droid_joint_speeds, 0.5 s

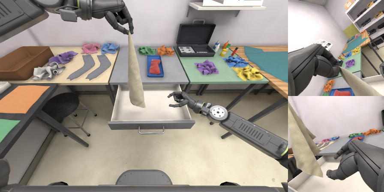R joints 13 66 -35 122 120 -9 0, 456 -135 860, 6 91 -41, 96 6 29, 22, tips 13 15 104, 13 61 105, 5 36 61, -8 34 54, -18 33 49. L joints 116 50 -89 102 130 -39 -16, 506 46 1156, 18 -51 -84, -36 76 -54, 0, tips 11 -36 103, 15 -43 104, 5 -38 52, -9 -36 47, -18 -35 43. Torso joints 601. Base. Head 0 49. Camera 131 0 1269, 66 0 -75, 0 -100 0

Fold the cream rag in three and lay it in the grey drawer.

[0.20, -0.25, 0.03, -0.38, 0.17, -0.49, 0.17, 0.65, 0.000, 0.004, 0.000, 0.000, -0.002, 0.000, 0.000, 0.000, 0.000, 0.002, 0.000, 0.001, -0.002, 0.000, 0.000, -0.45, -0.19, 0.48, -0.34, 0.41, -0.49, -0.70, 1.00, 0.000, 0.000, 0.000, 0.000, 0.000, 0.000, 0.000, 0.000, 0.000, 0.000, 0.000, 0.000, 0.000, 0.000, 0.000, 0.002, 0.000, 0.000, 0.000, 0.00, 0.00]
